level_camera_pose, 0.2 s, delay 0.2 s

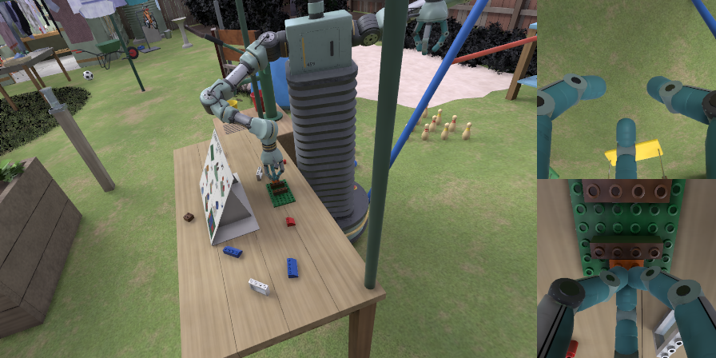R -93 752 1006, 0 100 0, -96 0 28, 0, tips 0 -6 147, 6 5 148, -8 5 147. L 526 334 1098, 0 100 0, -45 0 89, 40, tips 0 28 147, 24 -14 147, -24 -14 147. Base. Camera 802, -10 60 79, 99 16 0
R477688502500600500404500528000t500500500i500500500m500500500 L631583525500600500455500589040t500500500i500500500m500500500 B500500500

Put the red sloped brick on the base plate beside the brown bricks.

R477686502t500503499i497497499m503499498 Li501500501
